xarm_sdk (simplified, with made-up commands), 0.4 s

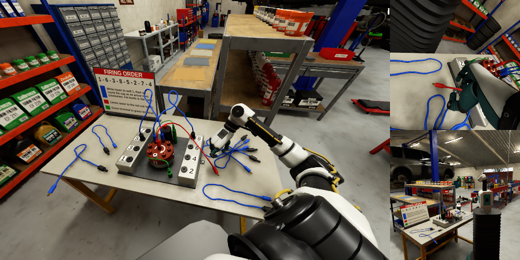R 354 -349 116, -4 0 -100, -6 100 1, 18, tips 17 24 106, 17 70 108, 6 43 74, -10 41 66, -21 39 60. Base. Head -30 42. Camera 76 -47 652, 62 -37 -69, -50 -87 1
arm.set_servo_cartesian([354.1, -348.8, 115.6, 179.6, -2.3, -176.6])
arm.set_gripper_position(162)
arm.move_thumb(16.8, 23.6, 106.4)
arm.move_index(17.2, 70.3, 107.7)
arm.move_middle(6.3, 43.4, 74.0)
arm.move_ring(-9.6, 40.7, 66.4)
arm.move_little(-21.1, 38.8, 59.8)
base.move(0.0, 0.0, 0.0)
head.move(-29.9, 42.1)

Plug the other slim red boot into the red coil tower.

arm.set_servo_cartesian([349.3, -321.9, 66.3, 179.8, -2.1, -176.4])
arm.set_gripper_position(161)
arm.move_thumb(16.8, 23.4, 106.3)
arm.move_middle(6.3, 43.4, 74.1)
arm.move_ring(-9.7, 40.7, 65.8)
arm.move_little(-20.9, 38.7, 59.8)
base.move(-0.1, 0.0, 0.0)
